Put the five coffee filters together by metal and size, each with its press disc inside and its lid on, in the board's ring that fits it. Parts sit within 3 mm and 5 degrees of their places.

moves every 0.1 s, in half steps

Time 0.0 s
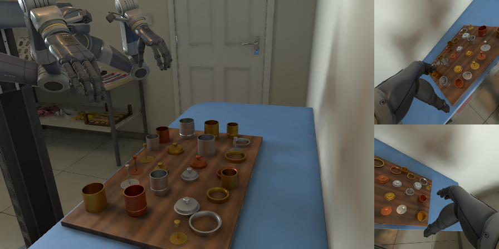C521 R438539413500600500577500436096t515488623i521606624m504606625r487607622l472604602e390539478 L465540508500600500423500564096t515512623i521394624m504394625r487393622l472396602e442551571

R496498499 L496498499
B503502505
B509509519
B518517536
R507502504 B525524550
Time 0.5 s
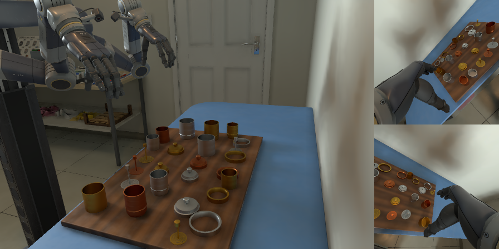C521 R450539421500600500582500442096t515488623i521606624m504606625r487607622l472604602e396539481 L470540517500600500418500558096t515512623i521394624m504394625r487393622l472396602e443551577

L509504505 B529529560
B531532564
B530530562
B526526554
B519519541
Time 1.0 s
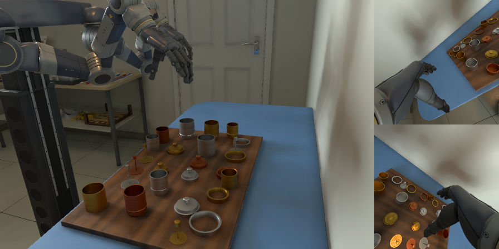C521 R488540451499600500593500462096t515488623i521606624m504606625r487607622l472604602e420539496 L486541550499600500407499538096t515512623i521394624m504394625r487393622l472396602e444551600

B511511524
hold
hold
hold
hold
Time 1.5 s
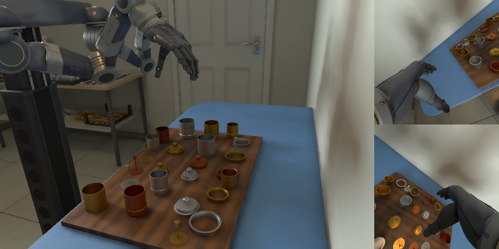C521 R490539454500600500593500464096t515488623i521606624m504606625r487607622l472604602e424539500 L485540552500600500407500536096t515512623i521394624m504394625r487393622l472396602e444550605

hold
hold
hold
hold
hold
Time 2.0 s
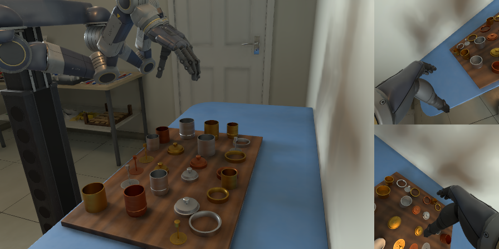C521 R491539454500600500593500465096t515488623i521606624m504606625r487607622l472604602e424539500 L486540553500600500406500535096t515512623i521394624m504394625r487393622l472396602e444551605

Re510520482
Re522542459
Re527546446
Re526542441
Re524540441
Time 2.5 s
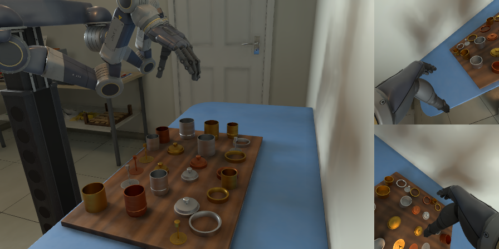C521 R491539454500600499593500465096t515488623i521606624m504606625r487607622l472604602e429548489 L486540553500600500407500535096t515512623i521394624m504394625r487393622l472396602e444551605

Re523534440
R498498499e521528439
Re518522441
hold
Re505504487
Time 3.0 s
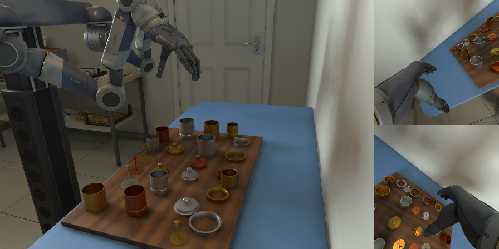C521 R491539454500600500594500465096t515488623i521606624m504606625r487607622l472604602e434555475 L486540553500600500406500535096t515512623i521394624m504394625r487393622l472396602e443551605

hold
hold
hold
L498500499
L498502499
R496500499 L500508500
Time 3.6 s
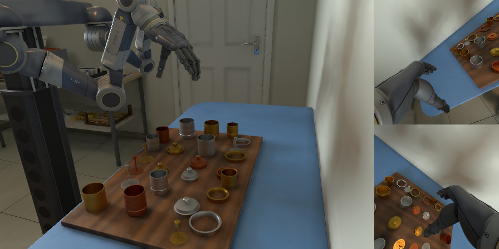C521 R491539454500600500594500465096t515488623i521606624m504606625r487607622l472604602e434556474 L486541553500600500407500535096t515512623i521394624m504394625r487393622l472396602e443551605

L503514499498500499500
L503520499e492528487
L503526499498500499500e489536482
L503532497497498501500e486540478
L504538495e482544477
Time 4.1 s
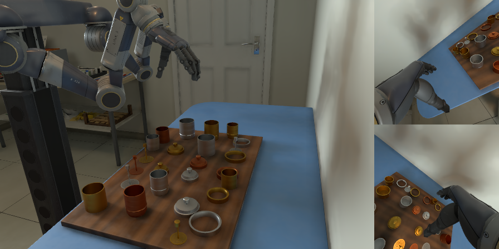C521 R491539454500600500594500465096t515488623i521606624m504606625r487607622l472604602e434556474 L488549553499600498406500535096t515512623i521394624m504394625r487393622l472396602e440559601

L504542495498500499500e478550471
L503546492e474554466
L501550490498500499500e470554458
L498552487498500499500e466556452
L498554482498502499500e464556445
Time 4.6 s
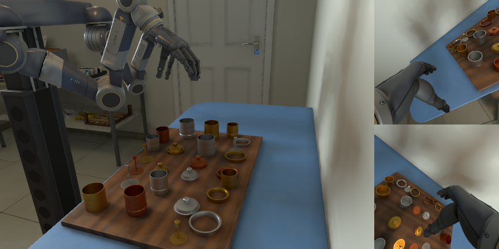C521 R491539454500600500594500465096t515488623i521606624m504606625r487607622l472604602e434556474 L489561551499600496406501535096t515512623i521394624m504394625r487393622l472396602e432573590

L495554477499502497500e463554441
L493552472499502497500e459552433
L489550469499502497500e459546429
L488548466499504497500e457542422
L486544461e456536418
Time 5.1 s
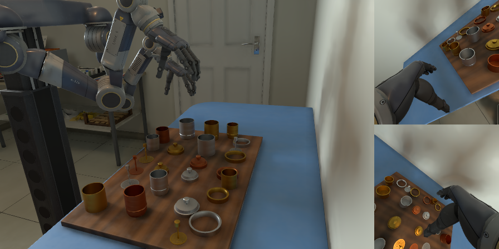C521 R491539454500600500594500465096t515488623i521606624m504606625r487607622l472604602e434556475 L487577542501600494407503538096t515512623i521394624m504394625r487393622l472396602e421587571

L485536457501504496500e457528416
L483532456499504496500
L483526456499504496500
L484518454499504496500
L483512456501504496500
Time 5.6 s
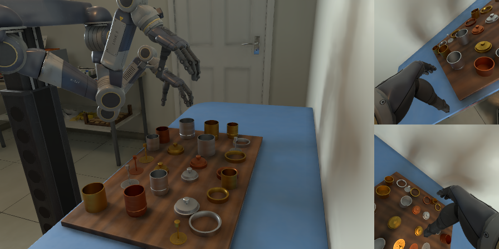C521 R491539454500600500594500465096t515488623i521606624m504606625r487607622l472604602e434556475 L484585530504600493409506541096t515512623i521394624m504394625r487393622l472396602e409592547

L483508458502502494500
L484502459500502494500e464488412
L486498461499502496500e471484423
L488494466501502496500e475480430
L489492471499502496500e476476435
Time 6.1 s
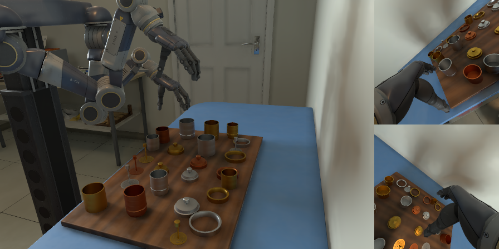C521 R491539454500600500594500465096t515488623i521606624m504606625r487607622l472604602e434556475 L481584520509599494410510543096t515512623i521394624m504394625r487393622l472396602e400588525

L489490475499502496500e478476440
L491488478501502496500e483478444
L491488482501500496500e486476453
L493490485e486478461
L494490487501500498500e490480467
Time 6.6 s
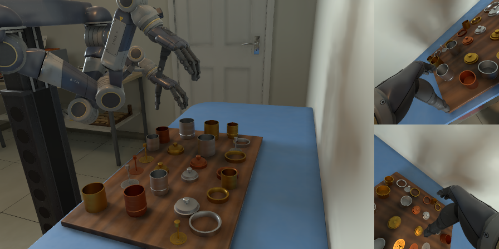C521 R491539454500600500594500465096t515488623i521606624m504606625r487607622l472604602e434556475 L479582514512599494411513543096t515512623i521394624m504394625r487393622l472396602e395582510

L495490490501500498500e492484474
L496492492e494490479
L497496497501500498500e498492487
L496498499
hold
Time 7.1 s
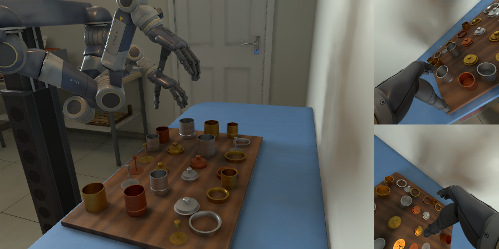C521 R491539454500600500594500465096t515488623i521606624m504606625r487607622l472604602e434556475 L478581513513599495411514543096t515512623i521394624m504394625r487393622l472396602e394578506

hold
hold
hold
hold
L496498501
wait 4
Li498500500m500512501r500507501l500501500
Li496500500m500543488r500533498l502518507
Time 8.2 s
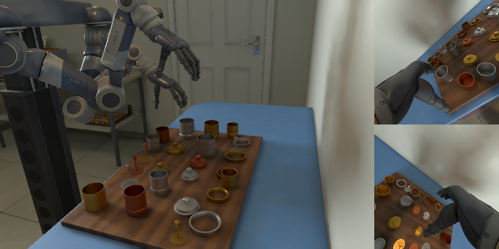C521 R491539454500600500594500465096t515488623i521606624m504606625r487607622l472604602e434556475 L478580513513599495411514543096t515512623i521394624m504397626r487395622l472396602e393578506

Li495500500m501558464r502561474l505549500
Lm502541455r502553453l507561474
Li498500500m502518467r504528453l505542452
Lm501504487r502506474l503514463
Lm500502493r500501492l500500482
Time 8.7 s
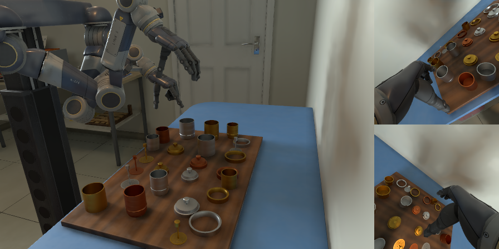C521 R491539454500600500594500465096t515488623i521606624m504606625r487607622l472604602e434556475 L478580513513599495411514543072t515512623i515395624m506456579r490460571l479462565e393578506

Lr500499495l500499494
Rm500499500 Lm500500497
Ri498500500m500488501r500494501l500499500 Lr500500498
Ri496500500m500457488r500467498l502482507 Lr500500499
Ri495500500m501443464r502439474l505451500
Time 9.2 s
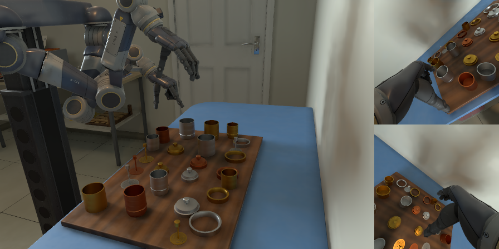C521 R491539454500600500594500465093t515488623i519605624m504586624r487594623l472599605e434556475 L478580513513599495411514543072t515512623i515394624m506457574r490460567l478461559e393578506

Rm502459455r502447453l507439474
Ri498500500m502482467r504472453l505458452
Rm501496487l503486463
Rm500498493r500499492l500500482
Rr500500498l500501496
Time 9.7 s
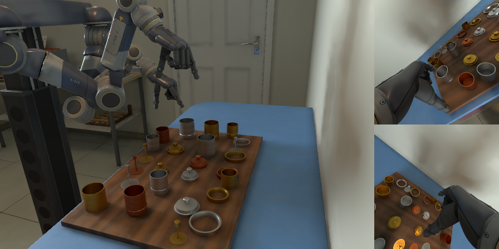C521 R491539454500600500594500465072t515488623i515605624m506544577r490539570l478538563e434556475 L478580513513599495411514543072t515512623i515394624m506457574r490460566l478461559e393578506

R501498503500498500500t500507501i500493501m500500497r500501496l501501497 Lt500493502i500507502
R508500507500492500500t500512502i500489502e499494508 L498500499501500503500t500488502i500511502
R517514512500486500500t500513501e492500518 L500500500502500505500t500489501i500512501
R527542520500478500500t500505500i500494500e480518514 L500498500502500507500t500490500i500511500
R532566524500474500500t500503500i500496500e474534502 L498498499502500507500t500491499i500503499
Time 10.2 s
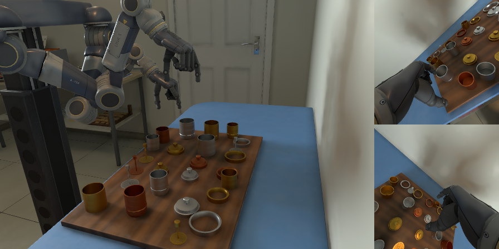C521 R495544457499600500597500475053t515501625i515594626m506544574r490540566l479539560e432557477 L478580513509599496410510543051t515499625i515409626m506457574r490460566l478461559e397579505

R532572524501474498500i500499500 L498500499502500505500t500497500i500504500
R530574523501476498500t500506500i500496500m500500498r500500498l500500498 L498500499502500505500i500501500
R531574521501476498500t500501500i500498500m500500499r500500499l500500499 L498498499501500504500t500496500i500507500m500500498r500500499l501499499
R531576521501476498500t500503500i500495500m500500498r500500498l500500499 L498498499502500505500t500499500i500502500m500500499r499500500l501500500
R529578520501478498500t500498500i500501500m500500501r500500501l500500501 L500500500502500505500t500498500i500503500r500500499
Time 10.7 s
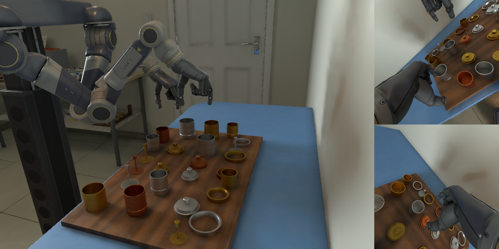C521 R505565463500600500600500499047t515504625i515589626m506544573r490540565l479539558e425567474 L478580513504600498410505543042t515493625i515415625m506456573r490460566l479461559e401579504

R527580520500478500500 L500500500502500505500i500498500m500500501r500500501l500500501
R525584519500480500500 L498498499502500505500
R518578515501484498500 L498498499501500504500
R510564508501490498500
R503542503
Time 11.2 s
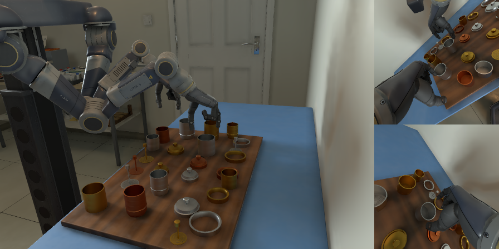C521 R511586467500600500599500515049t515503625i515591626m506544574r490540566l479539559e420573470 L478580513500600499410500543043t515493625i515414625m506456574r490460567l479461560e404578502

R499518502
hold
hold
R498498499500498500500
hold
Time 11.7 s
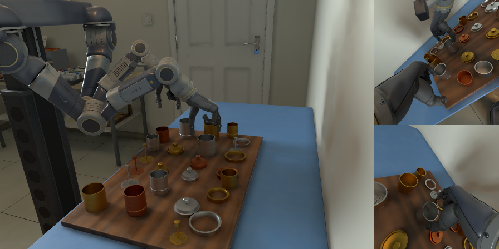C521 R511589468500600500599500516049t515503625i515591626m506544574r490540566l479539559e419574470 L478580513500600499410500543043t515493625i515414625m506456574r490460567l479461560e404578502

hold
R498524499t500506500i500493500
R498548499t500510500i500489500
R498544499500502500500t500510500i500489500
R498526499t500509500i500496500
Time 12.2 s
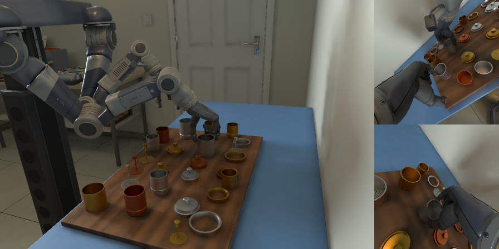C521 R511597467500600500599500515037t515511625i515581626m506544574r490540566l479539559e416576469 L478580513500600499410500543043t515493625i515414625m506456574r490460567l479461560e404578502

R497512501t500499500
Rt500502500i500495500m500500498r500500498l500500499 L496498499500502500500
Rm500500497r500500497l500500498 L493494489500506500500
R498496499m500500497r500500497l501500497 L489492477500510500500
R496476492t500504499m500500497r500500497 L482504460500518500500
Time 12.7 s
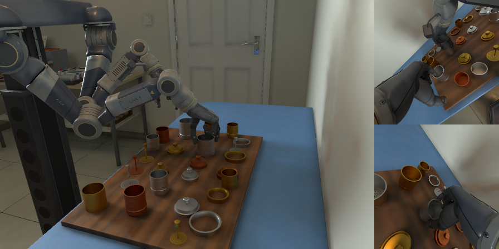C521 R511597467499600500599501515037t515510625i515580626m506544571r490540563l479539557e416577468 L477580510500600499413500549043t515493625i515414625m506456574r490460567l479461560e404578502

R496456480m500500497r500501498l500501498 L478522448500524500500
R495450452501502498500t500505499i500495499r500501498 L474534445500526500500
R493454426500504500500t500505500l500501499 L475538449500524500500
R492466411500506500500 L483536463500516500500
R490478404500506500500 L492534480500508500500
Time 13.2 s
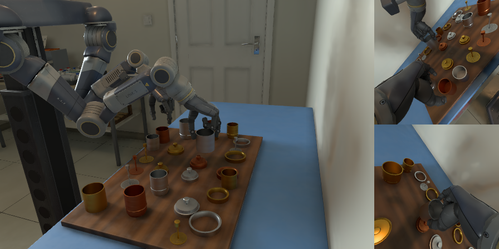C521 R510586450500600500599500512036t515510624i515580625m506544568r490541561l478540555e421574465 L472589497500600500424500565043t515493625i515414625m506456574r490460567l479461560e392581511

R491488402500506500500 L496520492
R490490404500506500500e522490472
R490494404500506500500e522488472
R490496404500504500500
R490496404500504500500
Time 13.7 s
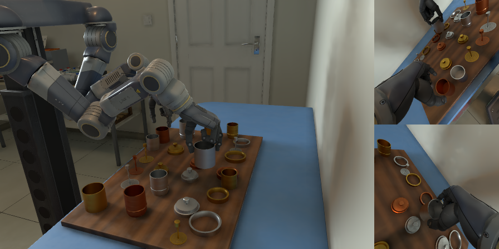C521 R508585423500600500600500507036t515510624i515580625m506544568r490541561l478540555e426572456 L472591497500600500424500565043t515493625i515414625m506456574r490460567l479461560e390581512

R490496404500506500500
R491498402498506499500 L497500501
R490500404498506499500
R490504404500506500500
R490506404500506500500e518476453
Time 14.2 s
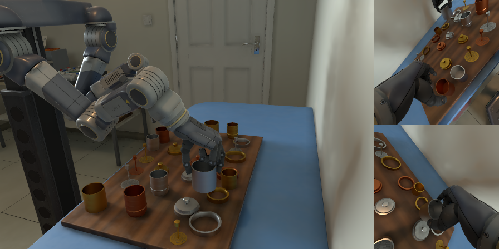C521 R505585396500600500600500502036t515510624i515580625m506544568r490541561l478540555e431568443 L472591497500600500424500565043t515493625i515414625m506456574r490460567l479461560e390581512

R492512406498506499500
R492520413498506499500
R493530439
R496532469
R497520490
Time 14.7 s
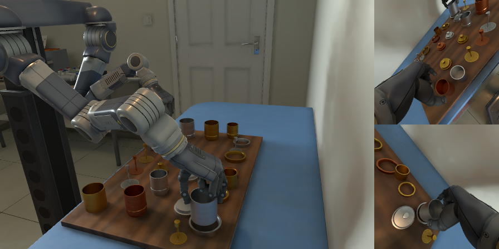C521 R504593378500600500600500498036t515510624i515580625m506544568r490541561l478540555e433564432 L472591496500600500424500565043t515493625i515414625m506456574r490460567l479461560e390581513

hold
hold
hold
hold
hold
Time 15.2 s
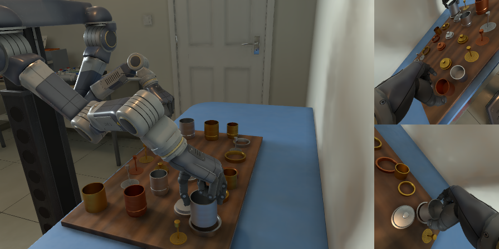C521 R504593378500600500600500498036t515510624i515580625m506544568r490541561l478540555e432565432 L472591496500600500424500565043t515493625i515414625m506456574r490460567l479461560e390581513

R499496504
hold
hold
hold
R499502502
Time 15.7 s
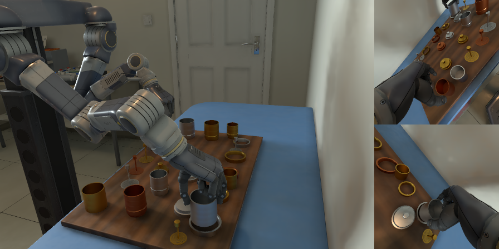C521 R504593379500600500600500498036t515510624i515580625m506544568r490541561l478540555e432565433 L472591496500600500424500565043t515493625i515414625m506456574r490460567l479461560e390581512

R501508503
R501512503
R499512502
R497514501
R497516501
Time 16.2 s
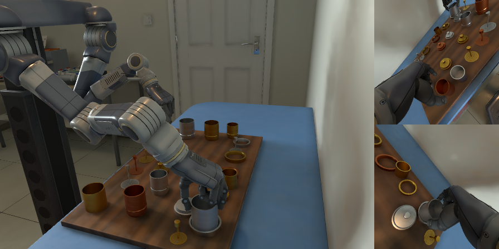C521 R504597379500600500600500498036t515510624i515580625m506544568r490541561l478540555e431566433 L472591496500600500424500565043t515493625i515414625m506456574r490460567l479461560e390581512

R499510502
hold
hold
hold
Rt500502500i501498500 L499526502t500493500i500509500e480492497
Rt500499500i500499500 L499550502501502498500t500490500i500512500e461476485
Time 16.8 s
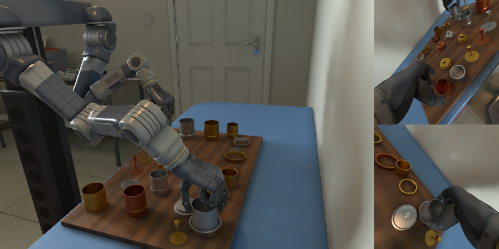C521 R505598379500600500600500498037t515510624i515580625m506544568r490541561l478540555e431566433 L472593497500600500424500565040t515491625i515416625m506456574r490460567l479461560e389580512

R497496501t500498500i500501500 L497544501t500490500i500511500r500500499e465474480
R497496501t500497500i500503500 L497526501t500492500i500505500e482482483
R499494502t500497500i500504500 L499512502t500501500i500502500e492490491
R499490504t500495500i500507500m500500502r500500501l500500501 L499504502t500499499i500505499m500500497r500500497l500500498e499498497
R492472504t500497500i500506500m500500504r500500502l500499502 Lt500496499i500507499
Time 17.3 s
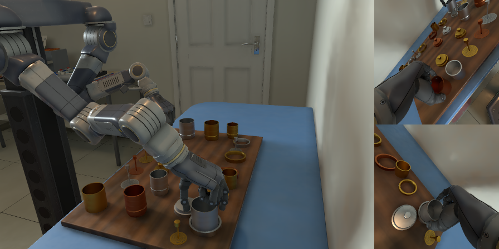C521 R505597379500600500600500498042t515507624i515584625m506544568r490541561l478540555e431566433 L472600496500600500425500566031t515486625i515423626m506456574r490460566l479461560e383576509

R483454507t500499500m500500504r500499503l501498503 L499496502i500506499m500500497r500500497l501500497
R454450516m500500503r500499503l501499503 L504476495m500500497r500500497e516494478
R424460525m500500502r500500502l500500502 L511456485m500500497r500499498l501499498e535494465
R407478530r500500502 L531452460i501504500r500499498l500499498e555498464
R403492530502500501500l500500501 L548458438e569496460
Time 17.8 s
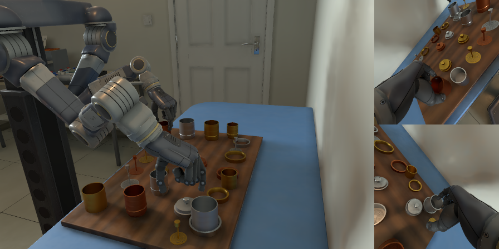C521 R490587383501600499600499498046t515505624i515588625m506544574r490540565l478539559e427571437 L475592492500600500425500566031t515486624i515425625m506456568r490459561l479460555e390575503

R401500532 L559470425
R401502532e457538526 L563482420498500499500
R401500532e456534525 L561488419
R401500532e451532519 L561494419
R400502534e446532517 L562498418
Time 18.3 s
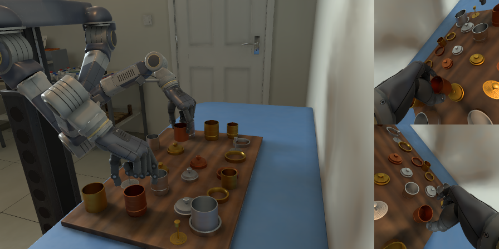C521 R466586391501600499600499498046t515505624i515588625m506544574r490540566l479539559e414582444 L491588472500600500425499566031t515486624i515424626m506456568r490459560l479460555e405568490

R400504534 L562500418
R401506532 L562500418
R406510529 L562502418
R426516524 L560504417e553460476
R452520516 L560506417e556456479
